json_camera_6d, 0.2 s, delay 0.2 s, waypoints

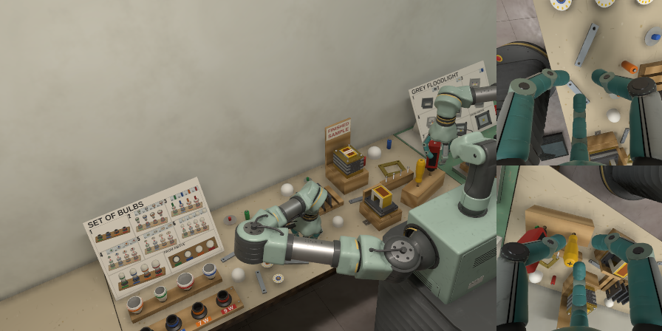R 675 -30 1652, 11 77 63, -89 36 -28, 38, tips 0 -27 146, 23 13 146, -23 14 146. L 187 256 1566, -1 69 72, -77 -46 44, 31, tips 0 26 147, 19 -11 146, -20 -11 146. Base. Camera 1344, -12 -77 -63
{"right": {"position": [0.675, -0.030, 1.652], "rotation": [0.440, 0.528, -0.727, -0.891, 0.359, -0.278], "gripper": 0.038, "thumb": [0.000, -0.027, 0.146], "index": [0.023, 0.013, 0.146], "middle": [-0.023, 0.014, 0.146]}, "left": {"position": [0.187, 0.256, 1.566], "rotation": [-0.637, 0.551, -0.539, -0.771, -0.465, 0.435], "gripper": 0.031, "thumb": [0.000, 0.026, 0.147], "index": [0.019, -0.011, 0.146], "middle": [-0.020, -0.011, 0.146]}, "base": [0.000, 0.000, 0.000]}

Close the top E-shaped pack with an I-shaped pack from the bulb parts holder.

{"right": {"position": [0.675, -0.030, 1.652], "rotation": [0.441, 0.530, -0.725, -0.890, 0.360, -0.278], "gripper": 0.038, "thumb": [0.000, -0.027, 0.146], "index": [0.023, 0.013, 0.146], "middle": [-0.023, 0.014, 0.146]}, "left": {"position": [0.072, 0.343, 1.559], "rotation": [0.081, 0.628, -0.774, -0.993, 0.115, -0.011], "gripper": 0.021, "thumb": [0.000, 0.024, 0.147], "index": [0.020, -0.011, 0.146], "middle": [-0.020, -0.011, 0.147]}, "base": [0.000, 0.000, 0.000]}
